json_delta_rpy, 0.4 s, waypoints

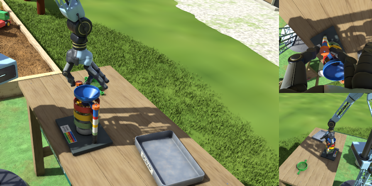R 308 451 980, 1 0 -100, 85 52 1, 29, tips 0 -30 176, 30 122 159, 0 22 178, -30 124 157. Base. Camera 1096 -392 1652, -41 75 -52, 83 54 12

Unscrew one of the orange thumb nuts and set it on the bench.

{"arm": {"position": {"x": 0.2, "y": 0.0, "z": -0.8}, "rotation": {"roll": -0.3, "pitch": 0.2, "yaw": 44.8}, "grip": 0.06, "thumb": {"thumb_x": 0.0, "thumb_y": 19.1, "thumb_z": -7.3}, "index": {"index_x": 0.0, "index_y": -11.0, "index_z": 9.0}, "middle": {"middle_x": 0.0, "middle_y": -25.8, "middle_z": -11.5}, "ring": {"ring_x": 0.0, "ring_y": -11.5, "ring_z": 9.1}}, "base": {"forward": -0.1, "left": 0.0, "turn_left": 0.0}}
